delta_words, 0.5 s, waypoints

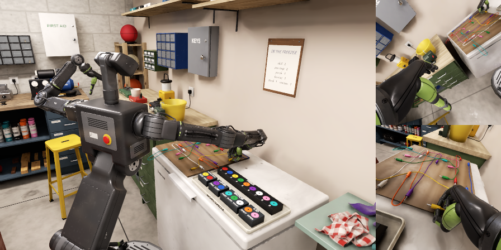R 252 672 1238, -37 91 -20, -46 1 89, 0, tips 17 35 106, 19 56 107, 6 43 69, -10 40 61, -21 39 55. L -536 320 1466, -1 100 -1, -86 -1 -50, 96, tips 15 12 123, 21 -106 124, 4 -106 125, -13 -107 122, -28 -104 102. Base. Camera 686, 0 34 94, 100 0 0

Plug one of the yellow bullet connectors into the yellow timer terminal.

R left 1 up 95 away 1 tipaway 4 cw 2 tipright 8 open 1t500507497i501492497m500500495r500501496l500501497 L right 0 tipaway 0 B500500500
